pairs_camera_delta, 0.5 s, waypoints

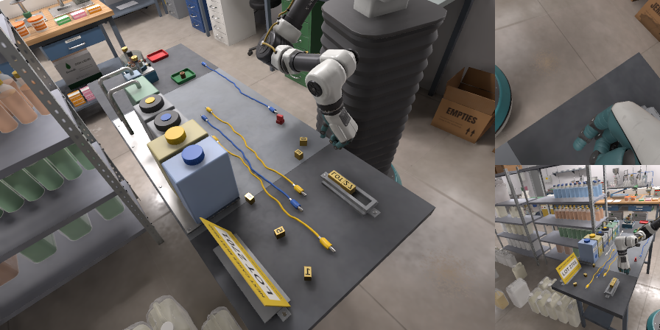R 251 -75 834, -14 42 90, 85 52 -11, 24, tips 15 19 124, 16 74 125, 6 43 74, -10 41 66, -22 39 59. Base. Camera 685, -14 -66 -74

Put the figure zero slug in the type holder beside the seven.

position x=+2 y=-25 z=+21 rotation rx=+5.5 ry=+15.2 rz=+30.6 grip=+1 thumb thumb_x=+0 thumb_y=+0 thumb_z=+0 index index_x=+0 index_y=+0 index_z=+0 middle middle_x=+0 middle_y=+1 middle_z=-1 ring ring_x=+0 ring_y=+0 ring_z=+0 little little_x=+0 little_y=+0 little_z=+0 | base forward=+0 left=+0 turn_left=+0.0
